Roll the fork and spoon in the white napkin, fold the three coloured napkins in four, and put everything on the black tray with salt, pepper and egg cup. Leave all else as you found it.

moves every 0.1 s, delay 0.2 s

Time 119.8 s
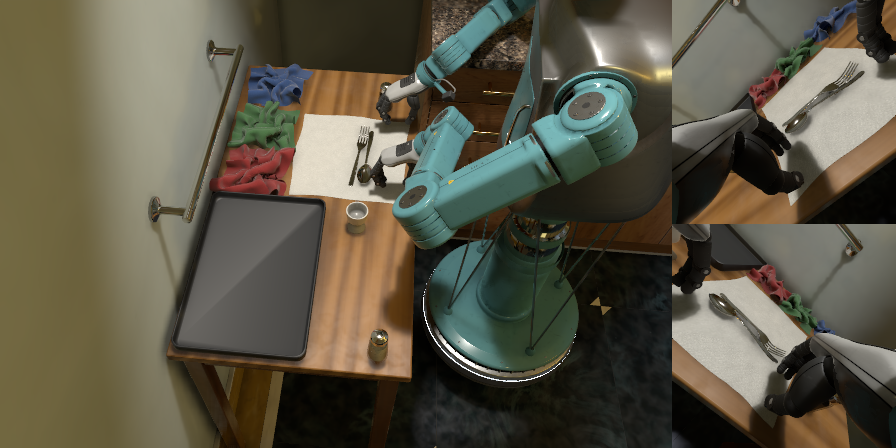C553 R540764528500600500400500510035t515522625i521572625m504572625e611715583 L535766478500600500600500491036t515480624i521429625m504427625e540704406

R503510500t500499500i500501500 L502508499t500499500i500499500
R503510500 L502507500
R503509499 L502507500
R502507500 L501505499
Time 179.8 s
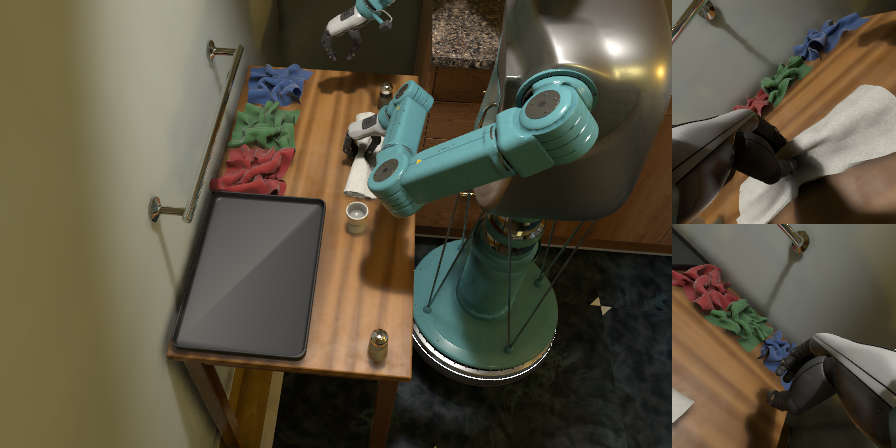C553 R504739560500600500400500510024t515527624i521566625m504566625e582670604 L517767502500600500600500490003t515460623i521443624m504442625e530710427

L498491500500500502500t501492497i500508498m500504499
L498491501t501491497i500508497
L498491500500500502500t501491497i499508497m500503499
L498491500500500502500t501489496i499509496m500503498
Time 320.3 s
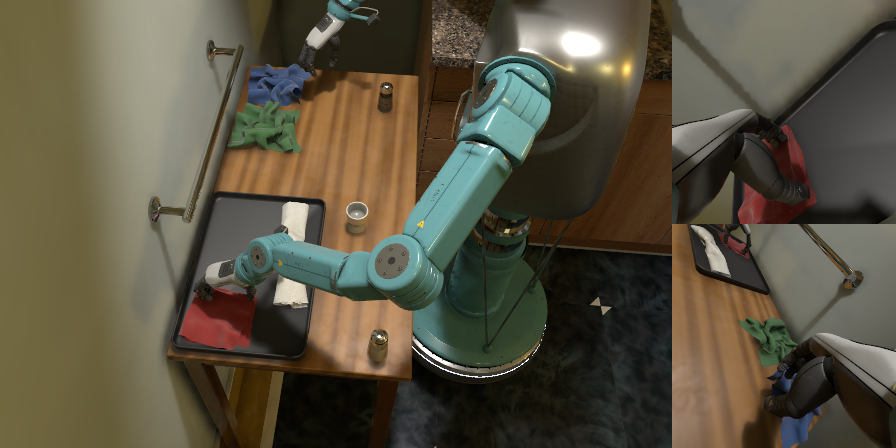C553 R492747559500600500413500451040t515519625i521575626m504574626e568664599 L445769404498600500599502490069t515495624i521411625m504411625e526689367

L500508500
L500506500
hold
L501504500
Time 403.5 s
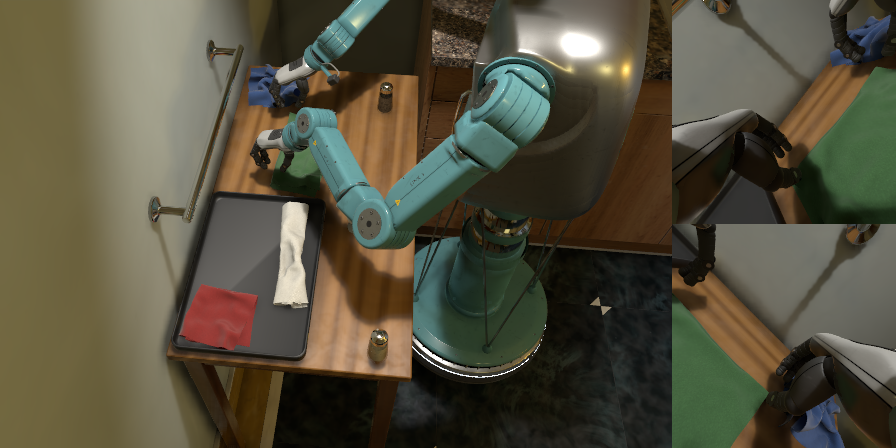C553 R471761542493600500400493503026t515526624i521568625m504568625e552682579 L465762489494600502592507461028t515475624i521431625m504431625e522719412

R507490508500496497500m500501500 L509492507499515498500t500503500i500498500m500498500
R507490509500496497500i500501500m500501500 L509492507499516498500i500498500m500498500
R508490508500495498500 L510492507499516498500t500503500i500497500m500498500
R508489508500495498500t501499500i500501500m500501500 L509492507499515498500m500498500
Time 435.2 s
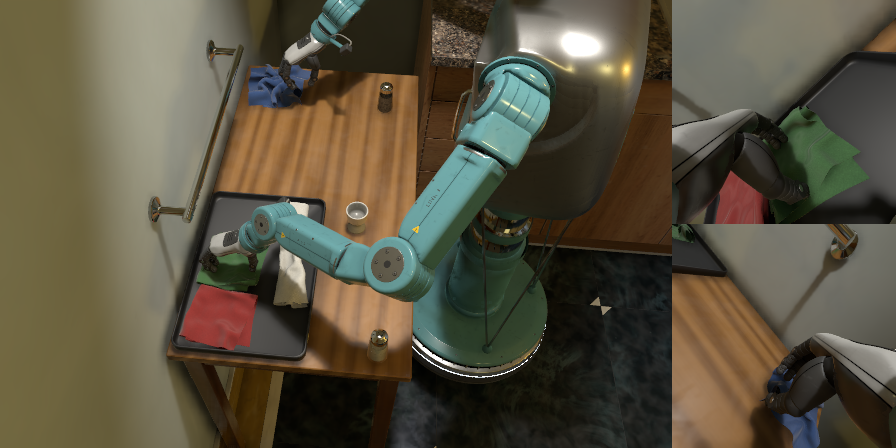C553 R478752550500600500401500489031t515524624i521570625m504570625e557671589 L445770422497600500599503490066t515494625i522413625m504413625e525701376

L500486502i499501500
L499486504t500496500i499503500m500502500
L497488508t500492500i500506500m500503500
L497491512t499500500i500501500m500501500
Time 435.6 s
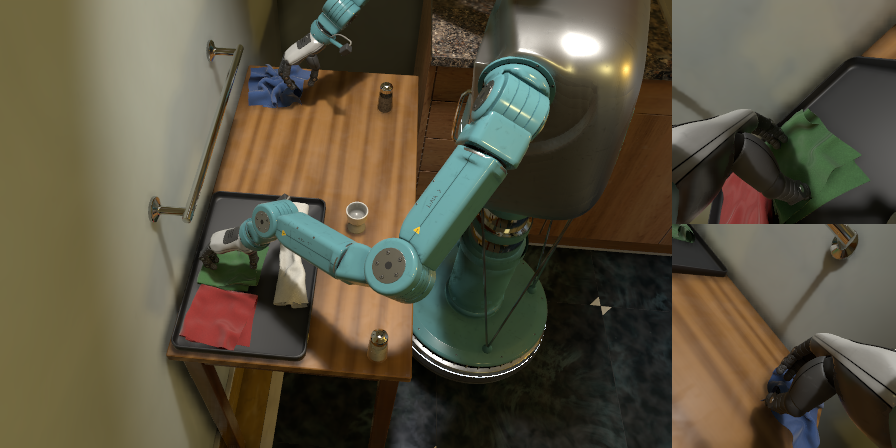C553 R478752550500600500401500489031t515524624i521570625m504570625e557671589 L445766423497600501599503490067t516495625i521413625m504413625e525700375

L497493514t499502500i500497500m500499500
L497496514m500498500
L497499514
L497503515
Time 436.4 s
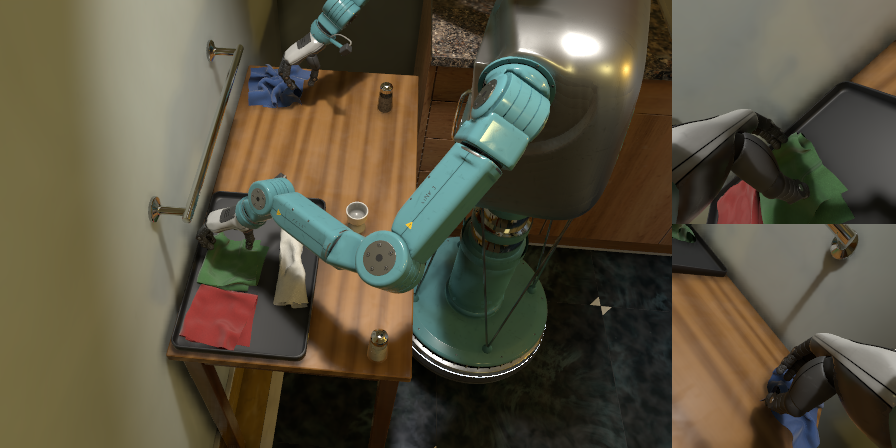C553 R478752550500600500401500489031t515524624i521570625m504570625e557671589 L443763433497600501599503490066t515494625i521413625m504413625e522703381

L500509501
L500505500
hold
hold
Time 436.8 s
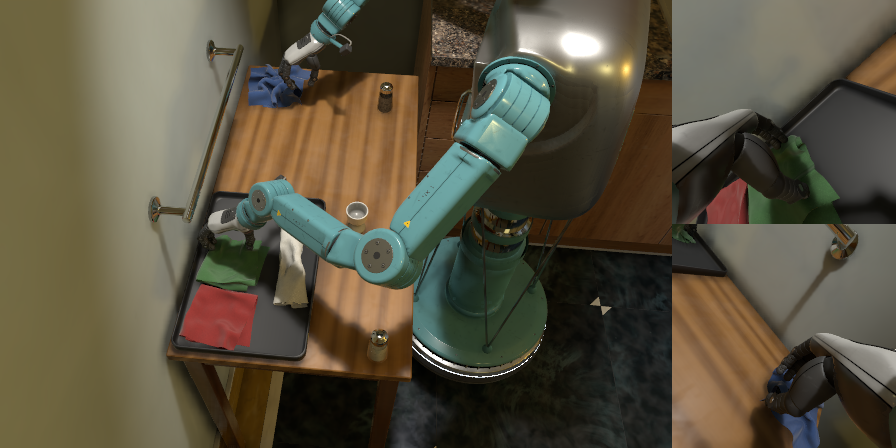C553 R478752550500600500401500489031t515524624i521570625m504570625e557671589 L442767435497600501599503490066t515494625i521413625m504413625e522705384

hold
L501501500
L501504500m501500500
L500507500
L500507500
L500503500
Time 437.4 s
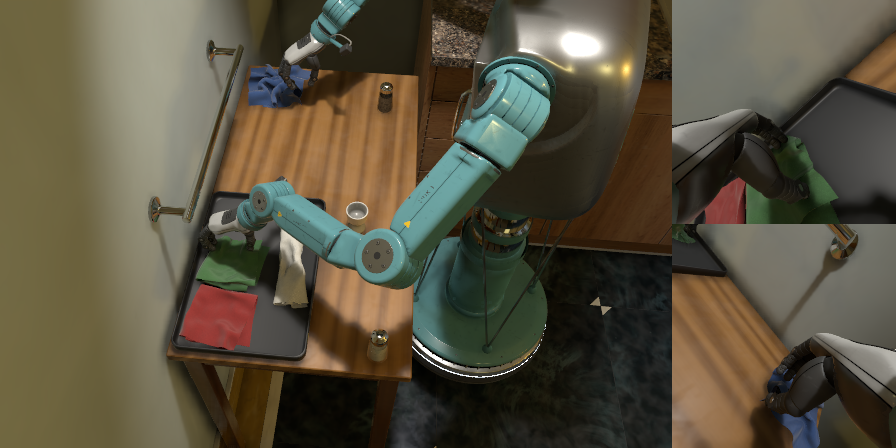C553 R478752550500600500401500489031t515524624i521570625m504570625e557671589 L443768435496600501599504490066t515494625i521413625m504413625e522706384

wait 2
L500503500m499500500
hold
Lt500499499
hold
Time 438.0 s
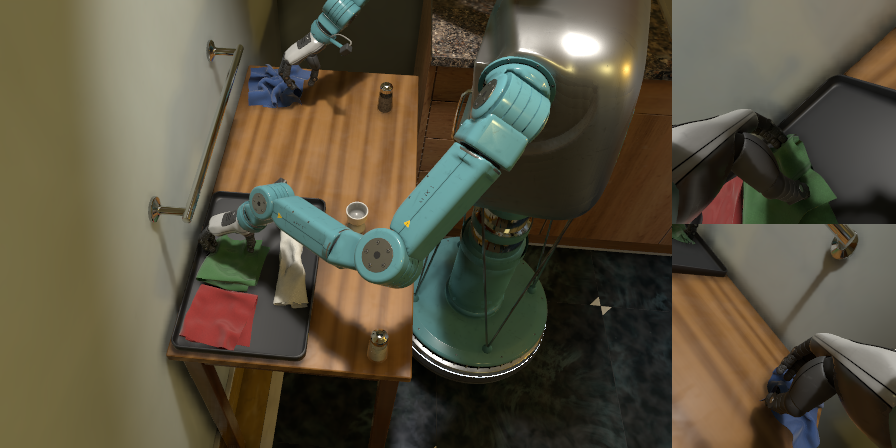C553 R478752550500600500401500489031t515524624i521570625m504570625e557671589 L442770435497600501599503490067t515495625i521413625m504413625e522706385

Li501500500
Lt501498500
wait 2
L500499500i500499500m500499500
L499494500t500500501i500498500m500498500
L498487501
L499482501t500502501
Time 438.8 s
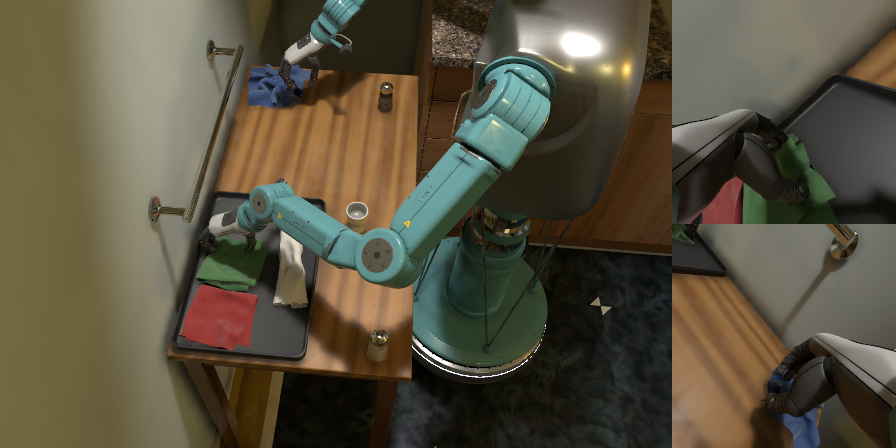C553 R478752550500600500401500489031t515524624i521570625m504570625e557671589 L443769435497600501599503490066t515494624i522412625m504412625e522706385

L500481501t500501500
L502481502499500501500
L504482505t500496500i499503500m500502500
L507483506500500502500t500499500i499502500
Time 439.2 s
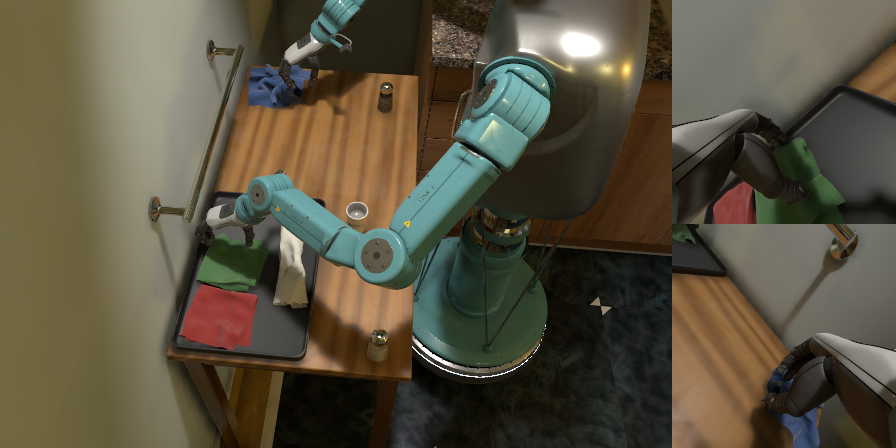C553 R478752550500600500401500489031t515524624i521570625m504570625e557671589 L442762435496600500599504490069t515495625i522411625m504411625e521704383

L509485507501500504500t500497500i500502500
L511487507500500504500t500490500i500506500m500504500
L509490507500500503500t500498500i500503500
L506492505500500502500t500494500i500505500
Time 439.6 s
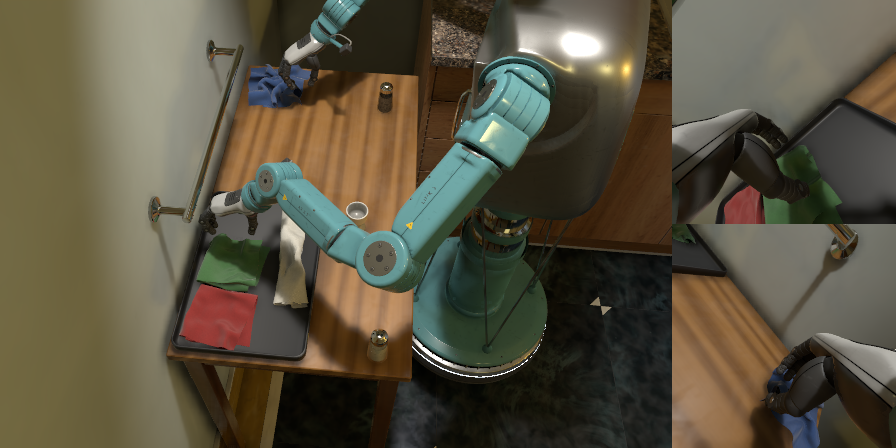C553 R478752550500600500401500489031t515524624i521570625m504570625e557671589 L445755438492600501599508490065t515493625i521413625m504412625e522703381

L503496502t500503500i500499500
Li500499500
L500500500
hold
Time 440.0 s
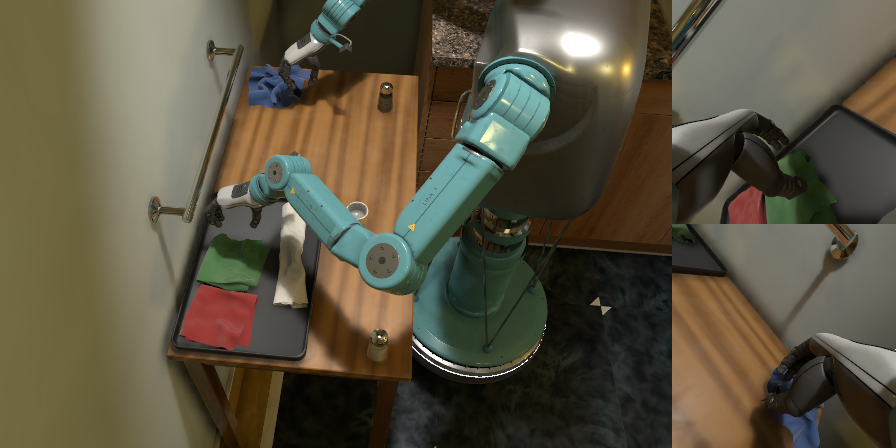C553 R478752550500600500401500489031t515524624i521570625m504570625e557671589 L448753439490599500599510490057t515488625i521417625m504416625e523703380

hold
R500500501 L502499504i500501500
R501500503 L504498508501501501500t500498500i500502500m500502500
R502499507 L507496516501503502500m500501500
R503499510500501500500 L510494523500505502500t500492500i500505500m500503500
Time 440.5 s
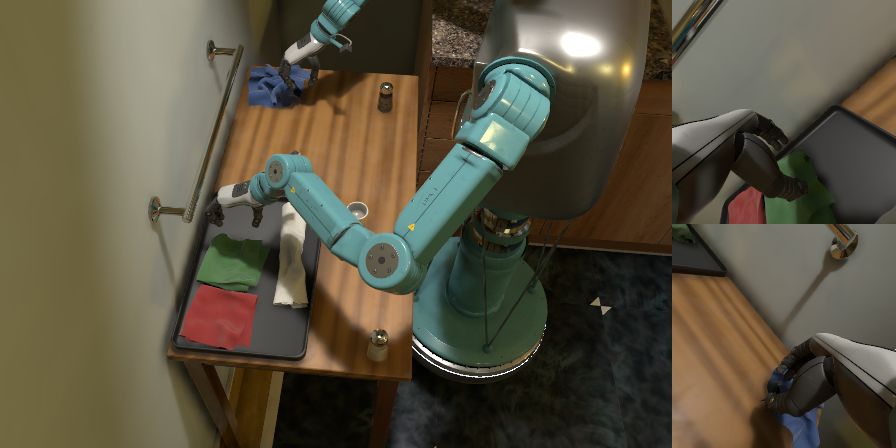C553 R478752550500600500401500489031t515524624i521570625m504570625e557671589 L448752440490599501599510490059t515490625i521416625m504416625e523703380

R503499512500502500500 L513492529500507502500t500497500i500503500m500504500
R504499513500502500500 L515491532501507502500t500496500i500503500m500503500
R504499514500502500500 L516490534501507502500t500488498i500509499m500506499e495505512
R504498515 L515490535501507502500t500496500i500505500m500504500e493505514
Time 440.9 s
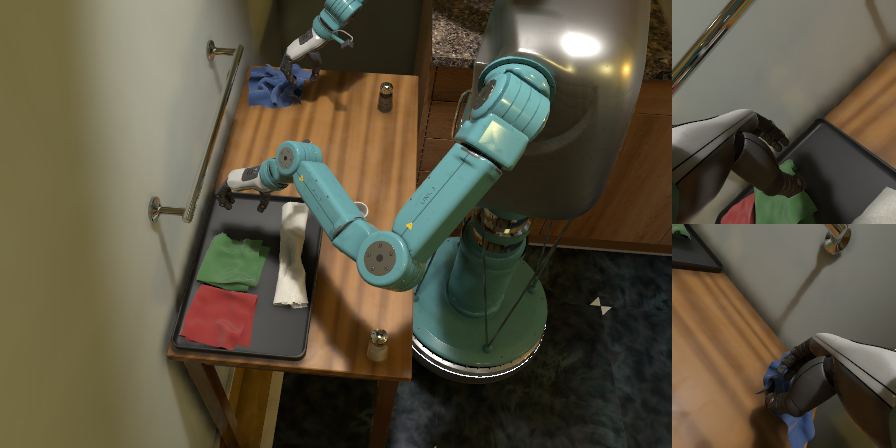C553 R479752554500600500400500490031t515524624i521570625m504570625e559671590 L452750450487599502598514483051t515485625i521420625m504419626e523705382

R504499515500502500500 L515491535501507502500t500497500i500503500m500503500
R504499514500502500500 L515493535501507502500t500494499i500505499m500505499
R504500512500502500500 L515495535501508503500t500501500i500501500m500501500
R503500511e505496504 L515497535501508503500t500497500i500503500m500501500
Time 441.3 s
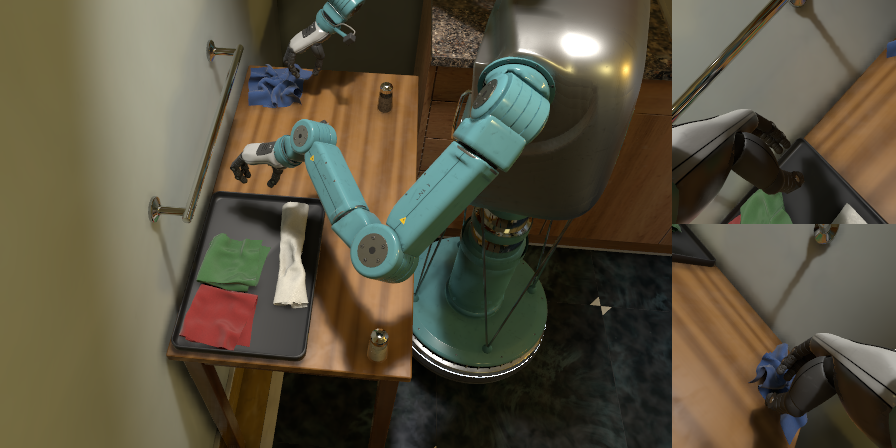C553 R481751560500600500400500493032t515524624i521570625m504570625e562670593 L459746465484599505595517473040t515480624i521426625m504424625e521708388

R503501510500502500500e505497504 L514499535501508503500t500503501i500498501m500501501
R503501511e505498504 L514499536502507503500i500499500
R503501511500502501500e505500504 L514500536502507503500t500502500i500499500
R503500510 L514500536502508503500t500500499m500501500
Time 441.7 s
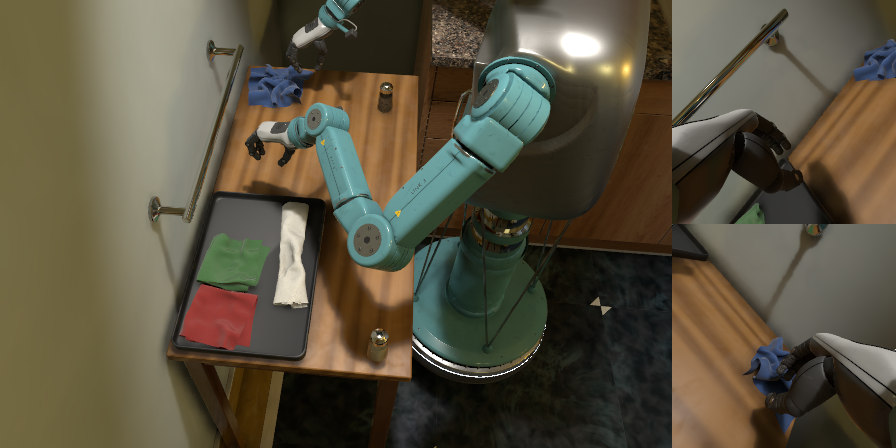C553 R483751565500600500400500496032t515524624i521570625m504570625e564669595 L465745480480598508590521463036t515478625i521428625m504426625e520711396

R503501510500501500500 L514500535501508503500
R503502510500502500500 L514500536501508503500
R503501511 L514500536502507503500t500496500i500502500m500502500e498505522
R504501510500502501500 L514501536502507503500t500500501i500501500m500501500e499504522
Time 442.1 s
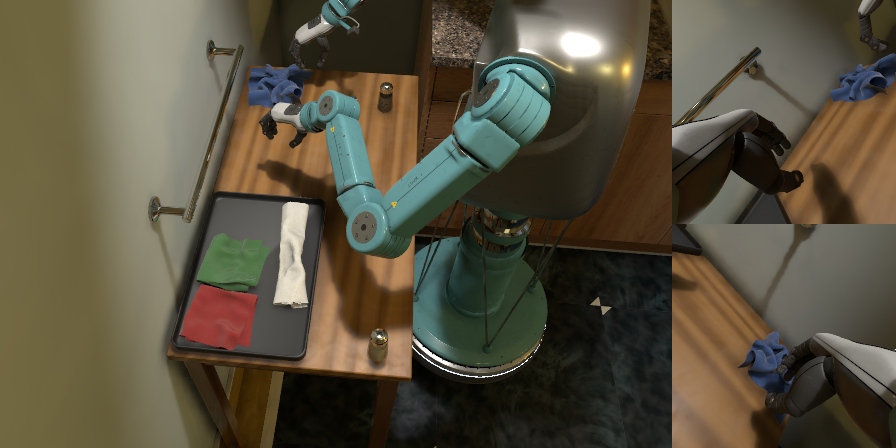C553 R484752569499600500400499498032t515524624i521570625m504570625e567669597 L471744495477597513585526454036t515478624i521427625m504427626e520715405

R503502510 L514503535502507503500t500498500i500502500m500502499e501504522
R502503509500502500500 L513505535502508503500t500501500i500501500m500501500
R502505509500503500500 L512509534502507502500
R503506509500503500500 L511512534502507502500
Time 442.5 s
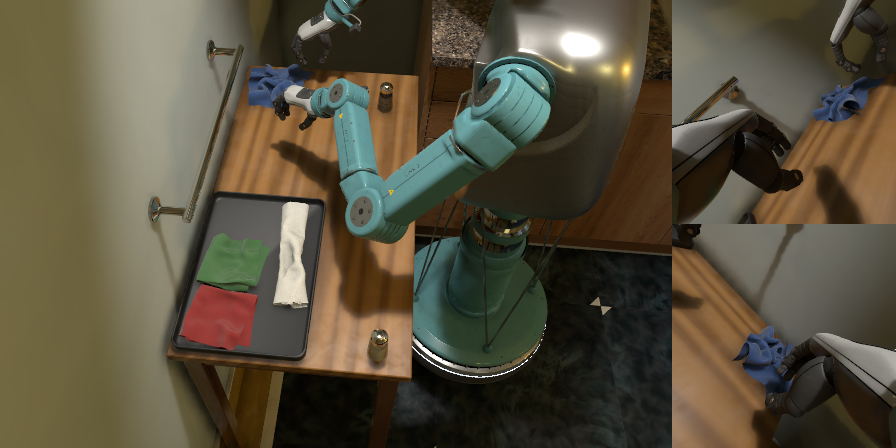C553 R485752573498600500400498500032t515524624i521570625m504570625e569670599 L476745510475595518578531446033t515477624i521429625m504429625e519717415

R503507509500503501500 L510514534502507502500
R502507508500503501500 L511515534501507502500t500501500i500499500
R502507508 L510515533501507502500t500499500i500500501
R502507508500502500500 L510515533502507501500i500500501e503500523
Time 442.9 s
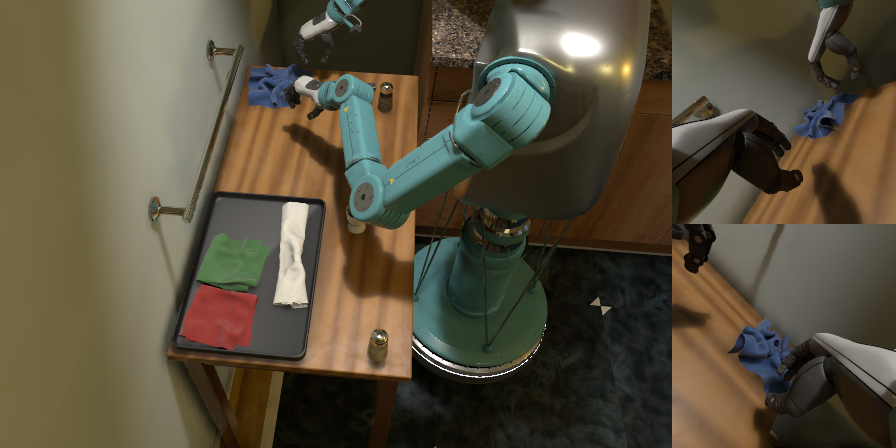C553 R486755577497600500400497504032t515524624i521570625m504570625e571671599 L481750525474594522572534439033t515477624i521429625m504429625e521719425

R502506508500503501500 L509513530502506501500t500499500i500501500e503499521
R502505506 L508511526502505501500e504499519
R501504504500502500500 L506508518501504501500
R501502502 L504505511
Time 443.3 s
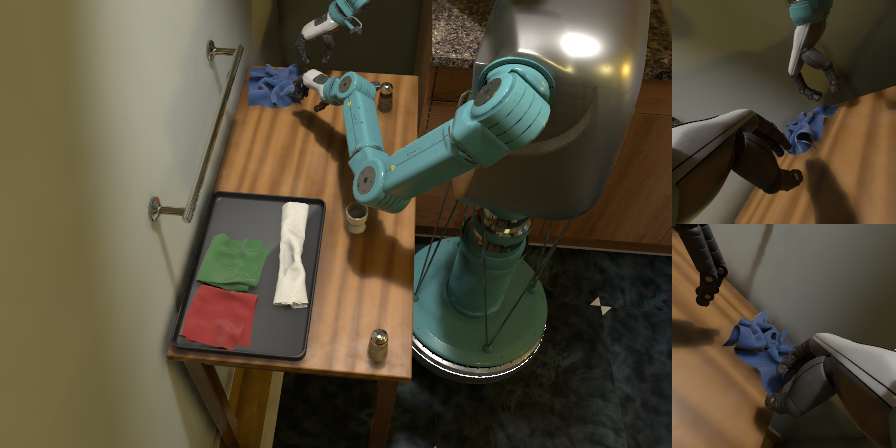C553 R487758581496600500400496508032t515524624i521570625m504570625e572674600 L485757539474593527565537433032t515477624i521430626m504429625e524719437

R500501501 L502503505
hold
L500500500
hold
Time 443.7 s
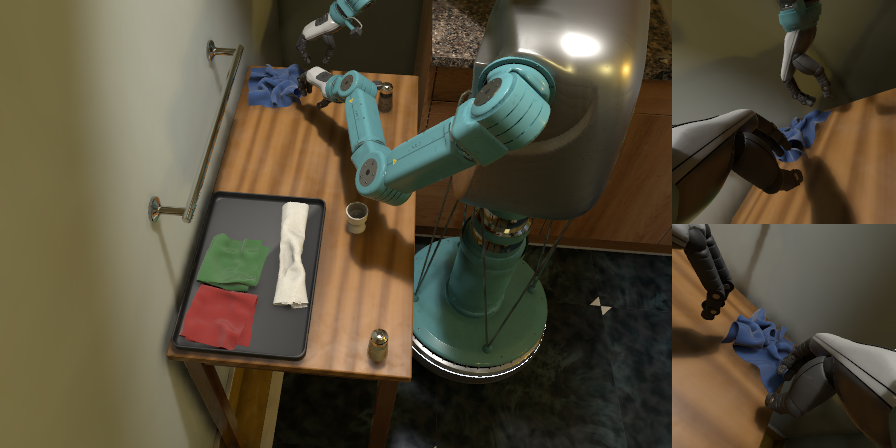C553 R487758581497600500400497509032t515524624i521570625m504570625e572674600 L486758542474593527563537432032t515477624i521430625m504429625e525719440

hold
R499500500
R497501501500501500500
R495502502
R495503502500501500500 L500501500500501500500
R495503502500501500500
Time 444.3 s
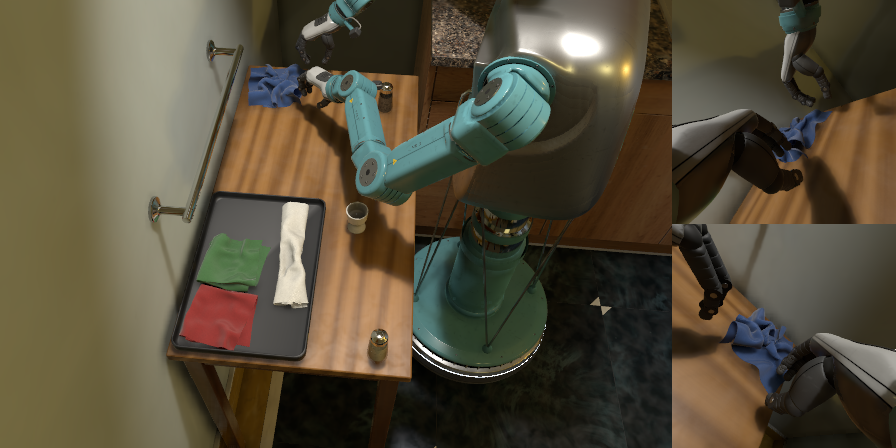C553 R486759582497600500401497510032t515524624i521570625m504570625e571674599 L486758542474593527563537432032t515477624i521430625m504429625e525719440

R495503502500502501500
R495502502
R496503502500501500500
R496503502500501500500
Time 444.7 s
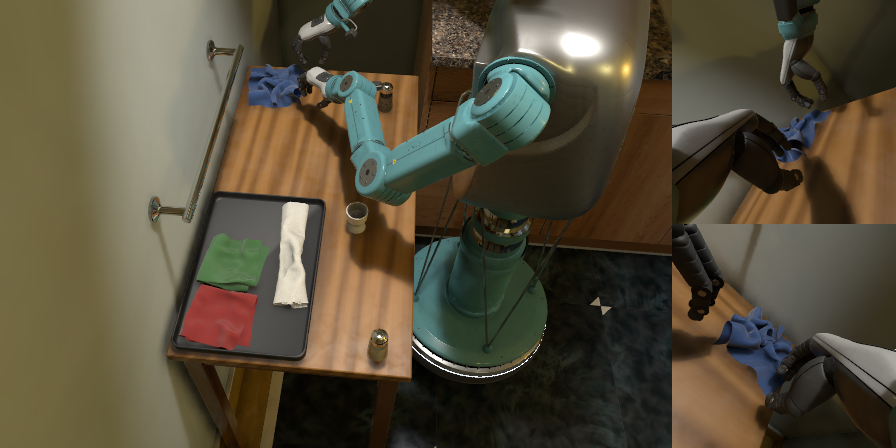C553 R484760583496600500401496512032t515524624i521570625m504570625e570676598 L486758542475593528563537432032t515477624i521430625m504429625e524719440

R495503502501502500500
R495502503
R495502502500501500500
R495503502500501500500
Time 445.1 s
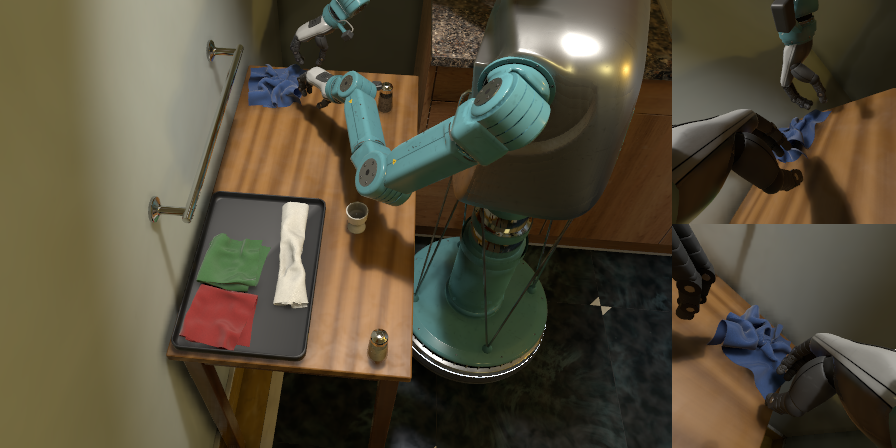C553 R482761583496600501401496514032t515524624i521570625m504570625e569676597 L486758542475593528563537432032t515477624i521430625m504429625e524719440

R495503502500502500500
R495503502
R495503502500501500500
R495503502500501500500
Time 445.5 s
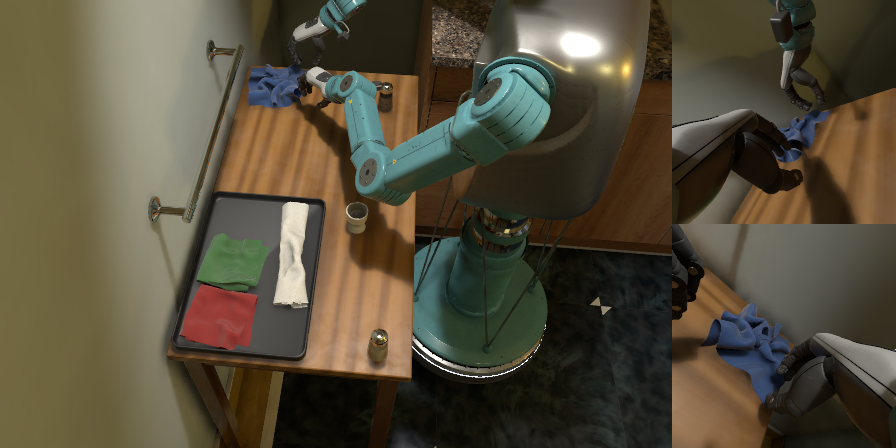C553 R480762584496600501401496516032t515524624i521570625m504570625e567677595 L486758542475593528563537432032t515477624i521430625m504429625e524719440

R496503502
R496503502500501500500
R496504501
R496505501
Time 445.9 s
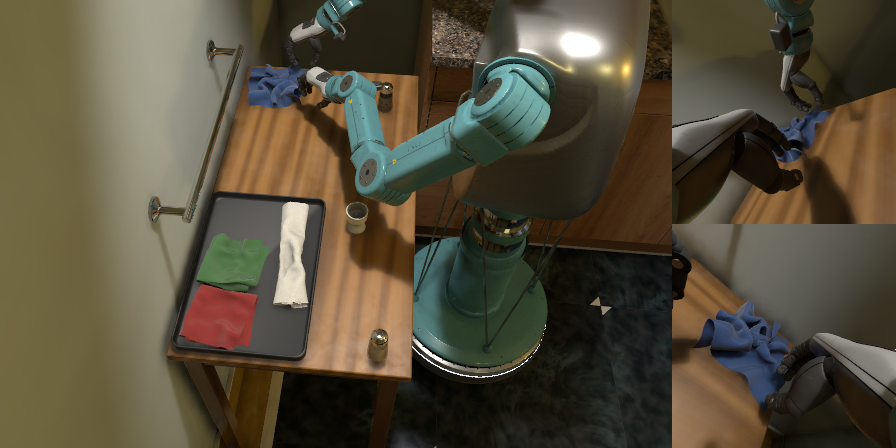C553 R478763585496600501402496517032t515524624i521570625m504570625e565678594 L486758542475593528563537432032t515477624i521430625m504429625e524719440

R496505502
R496504502
R497504501
R498505501
